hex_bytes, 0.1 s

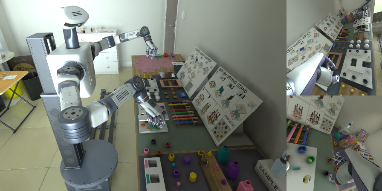R 56 565 693, 0 100 0, 90 0 -43, 33, tips 14 23 124, 23 70 126, 6 70 126, -10 40 66, -21 39 59. L 52 479 1435, -14 98 -15, -72 0 69, 8, tips 15 -30 125, 16 -63 125, 6 -44 75, -10 -40 66, -22 -39 59. Base. Camera 680, 0 51 86, 100 1 0

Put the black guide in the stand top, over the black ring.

7BA80A8C0800800800A74800800800800800800800800800800800800800800800800800800800800800E8B800800800800800800800800800800800800800800800800800800
